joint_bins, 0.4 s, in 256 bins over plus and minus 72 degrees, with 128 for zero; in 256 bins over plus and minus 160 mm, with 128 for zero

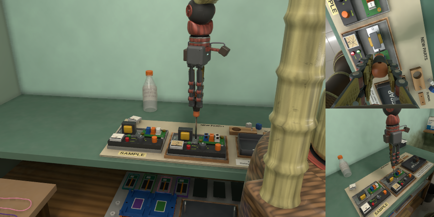R joints -11 15 36 93 0 35 -42, 557 99 1055, -1 0 -100, 79 -61 0, 26. Torso joints 395. Base. Camera -277 392 1375, 91 -19 -37, -21 -98 -1

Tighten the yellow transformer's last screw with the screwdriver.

128 128 128 128 128 128 208 32 128 128 128 128
